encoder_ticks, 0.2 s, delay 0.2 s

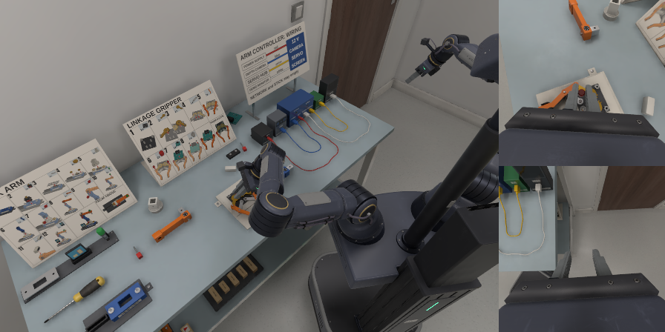R joints 31 46 49 56 142 -68 -31, 664 -293 189, 38 28 -88, 59 -81 -1, 41. L joints 114 43 95 125 74 -87 118, 237 567 84, -8 64 -77, 99 14 1, 13. Torso joints 498. Base. Camera -417 547 1007, 65 -4 -76, -13 -99 -6
2398,2573,2602,2690,3661,1278,1697,41,3350,2538,3125,3472,2889,1063,3388,13,498,0,0,2048

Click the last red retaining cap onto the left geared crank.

2398,2573,2602,2689,3661,1278,1697,41,3335,2564,3051,3432,2855,1059,3428,0,498,0,0,2048
